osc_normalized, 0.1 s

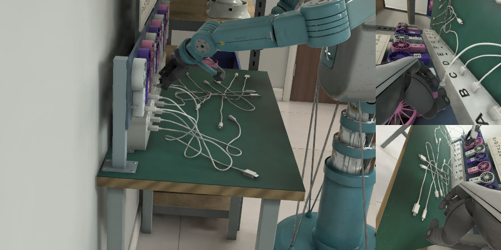R 328 -325 101, 34 -20 -92, 51 86 0, 15, tips 18 26 106, 17 68 108, 7 43 74. L 613 276 138, 63 8 -77, -14 99 0, 0, tips 22 -36 106, 18 -57 109, 7 -45 62. Base. Camera 453 1626 605, 5 -92 -39, -99 -8 6

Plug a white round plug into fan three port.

[0.000, 0.000, 0.000, 0.000, 0.000, 0.000, 0.68, 0.000, 0.000, 0.000, 0.000, 0.000, 0.000, 0.000, 0.000, 0.000, 0.000, 0.000, 0.000, 0.000, 0.000, 0.000, 1.00, 0.000, 0.000, 0.000, 0.000, 0.000, 0.000, 0.000, 0.000, 0.000, 0.000, 0.000, 0.000]
